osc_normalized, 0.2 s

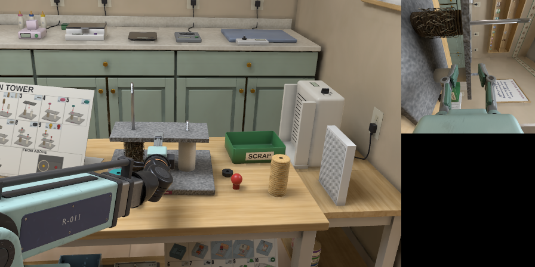R 696 -287 872, 100 -6 0, 0 0 100, 44. Base. Camera -460 -279 1405, 91 -10 -39, -10 -99 3

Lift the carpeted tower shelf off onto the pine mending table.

[0.110, -0.005, 0.001, 0.000, 0.000, 0.000, 0.09, 0.000, 0.000, 0.000]
